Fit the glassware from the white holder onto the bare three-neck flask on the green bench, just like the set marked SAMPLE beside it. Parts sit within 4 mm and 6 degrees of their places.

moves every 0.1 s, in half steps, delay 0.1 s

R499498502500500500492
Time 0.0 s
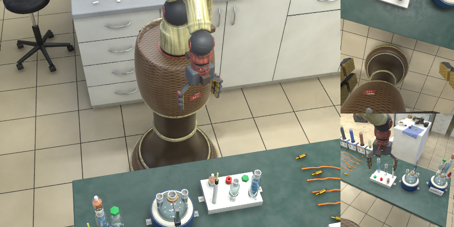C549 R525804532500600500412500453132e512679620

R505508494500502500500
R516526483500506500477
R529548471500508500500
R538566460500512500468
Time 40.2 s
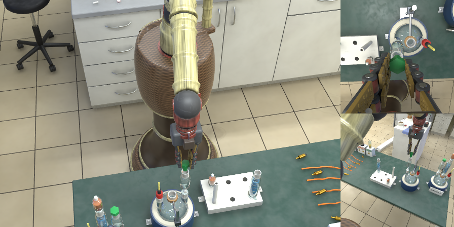C549 R511804464500600500402500482024e509707566

R501528502
R501528504
R502538506
R501546504
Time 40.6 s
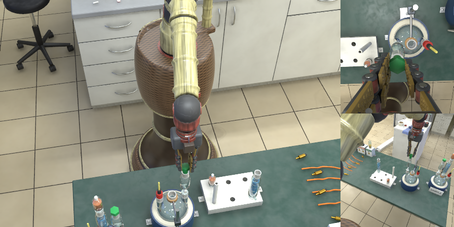C549 R511808463500600499402500482024e509708565

R501550504
R499540504
hold
R500524506
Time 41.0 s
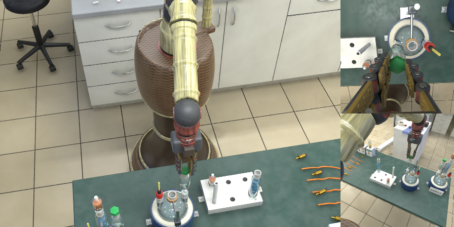C549 R511812463500600500402500482024e509710563

hold
R500522506
R500512506
R500502506502500499514
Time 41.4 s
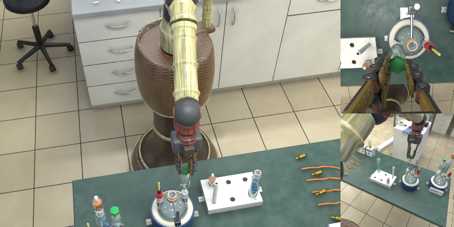C549 R511812463500600500402500482024e509711563

R500500506
hold
hold
hold
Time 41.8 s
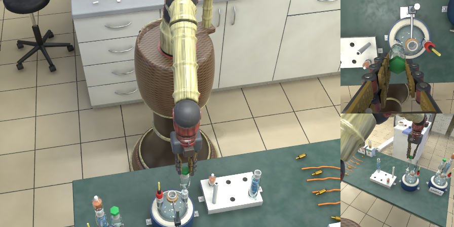C549 R511812463500600501402500482028e509710563

hold
hold
R501494504
hold
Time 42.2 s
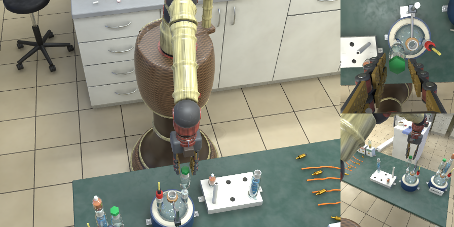C549 R511812464500600501402500482038e509710564

hold
hold
R504472505
R510450505
R532442511
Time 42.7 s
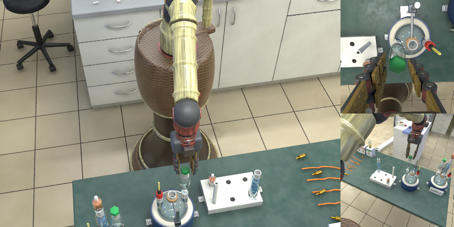C549 R511811464500600501402500482038e509709564

R558456521
R582478526
R597498526500500500503
R600518527
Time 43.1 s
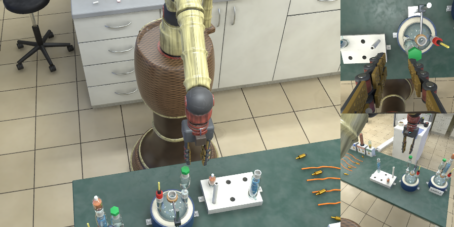C549 R523802467500600500402500482038e514705568

R596530529500500500504
R593536527
R593538525
R591544528
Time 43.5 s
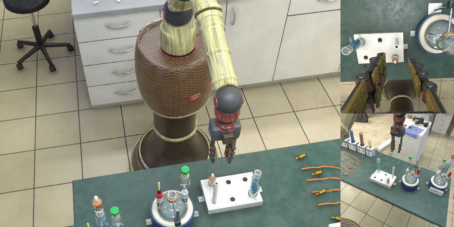C549 R544808472499600500402499482041e524705570

R589548526
R586552523
R583556522
R578558519
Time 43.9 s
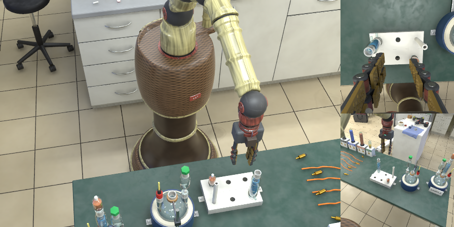C549 R563819477499600500402499482042e533709569

R570558517499500498503
R548554513
R524542510
R507522504
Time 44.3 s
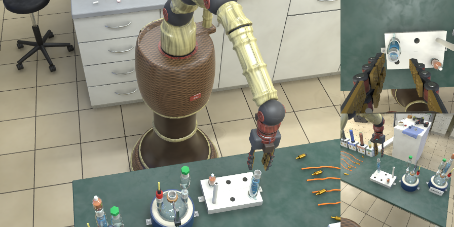C549 R579832480499600501402499483042e541716567

R499504502
hold
hold
hold
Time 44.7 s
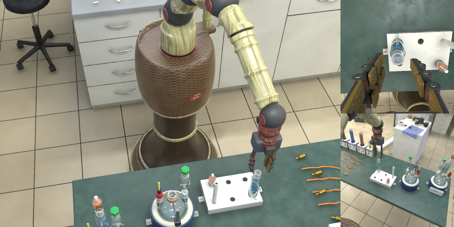C549 R580835481500600500402500483045e542717567

hold
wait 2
R496496501
hold
R496496501
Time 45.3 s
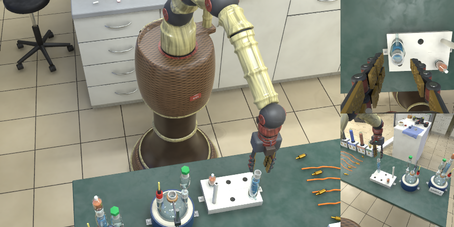C549 R580835480500600500402500483045e542717566

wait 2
R499508502500500500495
R497522503500500500491
R496532501
R498530501500500500489
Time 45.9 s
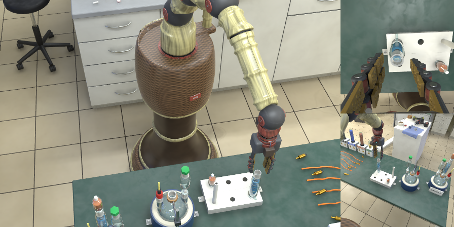C549 R579838481500600500402500483045e542718566

R499526502
R499520502
R497510503
hold
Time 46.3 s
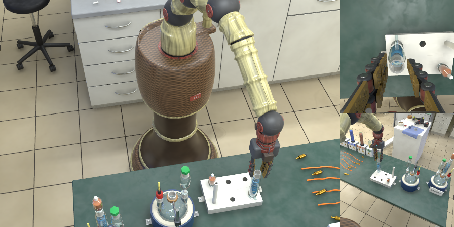C549 R579844480500600500402500483034e543721564

hold
R499498502500500500465
hold
hold
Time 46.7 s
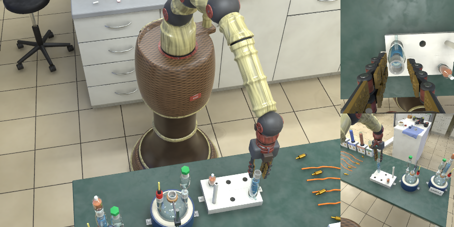C549 R579845480500600500402500483034e543721564

hold
hold
hold
hold
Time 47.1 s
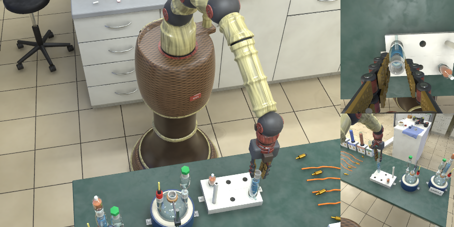C549 R579845480500600500402500483025e543722564

hold
hold
hold
hold
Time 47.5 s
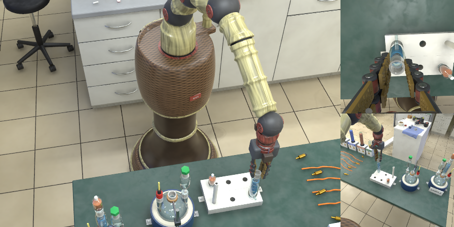C549 R579845480500600500402500483024e543722564

hold
R498468501
R498438501
R494408502
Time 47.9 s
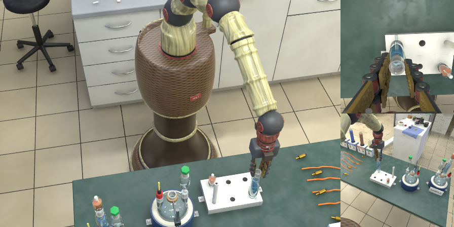C549 R579842480500600500402500482024e543721564

R485398504
R460400507
R433416513500500500500
R411434515
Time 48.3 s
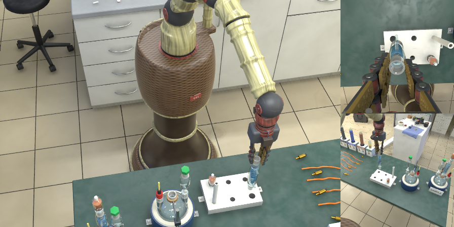C549 R574822481500600500402500482024e539711570

R401446516
R397456517
R394460516
R394462516
